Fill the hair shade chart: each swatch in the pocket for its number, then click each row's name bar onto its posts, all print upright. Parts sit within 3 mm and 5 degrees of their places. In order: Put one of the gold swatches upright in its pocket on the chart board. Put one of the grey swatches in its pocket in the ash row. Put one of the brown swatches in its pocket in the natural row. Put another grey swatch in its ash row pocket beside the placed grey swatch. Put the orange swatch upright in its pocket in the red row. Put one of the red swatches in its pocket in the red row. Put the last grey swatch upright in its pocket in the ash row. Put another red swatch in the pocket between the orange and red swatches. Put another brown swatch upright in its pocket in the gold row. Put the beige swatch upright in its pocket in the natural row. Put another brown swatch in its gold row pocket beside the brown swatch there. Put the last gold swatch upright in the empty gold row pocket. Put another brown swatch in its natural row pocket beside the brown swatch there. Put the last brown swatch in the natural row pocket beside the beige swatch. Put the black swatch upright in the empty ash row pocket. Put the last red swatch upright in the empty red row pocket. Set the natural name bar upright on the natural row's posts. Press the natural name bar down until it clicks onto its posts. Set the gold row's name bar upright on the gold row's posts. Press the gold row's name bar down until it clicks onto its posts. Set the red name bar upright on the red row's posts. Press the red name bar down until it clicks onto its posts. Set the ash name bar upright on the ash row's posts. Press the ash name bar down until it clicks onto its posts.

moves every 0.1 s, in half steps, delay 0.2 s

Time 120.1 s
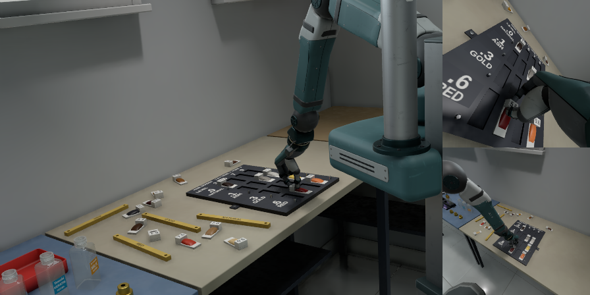C516 R539639627520598500439513578006t515531624i516561625m507545564e564505570

Ri501496499
R500502500t500502500i500498500
R500504500t500499500i500501500
Rt500497500i500503500
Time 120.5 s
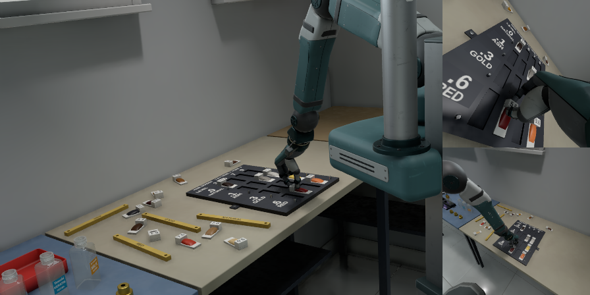C516 R538639627520598500439513578007t515531625i516561625m507545564e564505570

Rt500497500i500503500
hold
Rt500498500
R500490498t500498500
